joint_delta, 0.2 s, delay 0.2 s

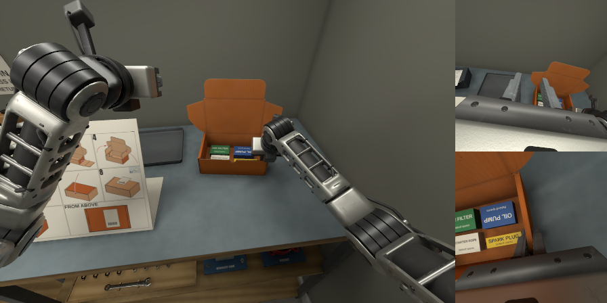R joints 44 11 -36 73 17 -81 32, 612 -134 906, 47 -2 -88, -4 -100 0, 9. L joints 49 29 -30 131 13 -97 41, 517 171 1214, 94 -1 -34, -1 -100 0, 40. Torso joints 480. Base. Head 0 41. Camera 124 0 1361, 75 0 -66, 0 -100 0

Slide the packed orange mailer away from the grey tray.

R411548499678496436525491 L500500500500500499500500 B500500500
